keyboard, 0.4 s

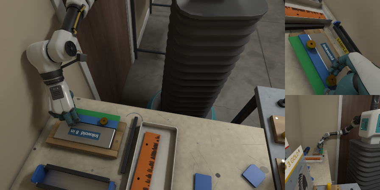R -250 557 305, -1 100 0, 31 0 -95, 36, tips 14 22 124, 23 73 125, 7 73 125, -10 40 66, -21 39 60. Base. Camera 610, -2 82 57, 100 2 0

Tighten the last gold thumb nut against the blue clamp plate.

> a1 s2 x6 thumb 0 5 0 index 1 -5 0 middle 0 -5 0
